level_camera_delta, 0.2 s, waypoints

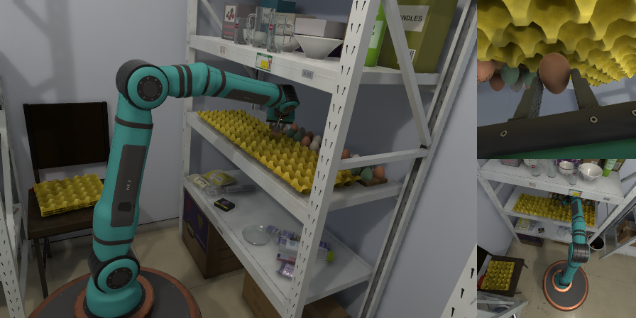R 211 405 1357, 2 71 70, -100 1 2, 41. Base. Camera 1410, 4 39 92, 99 -10 0

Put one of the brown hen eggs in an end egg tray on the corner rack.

R405500558501474501498 B500500500
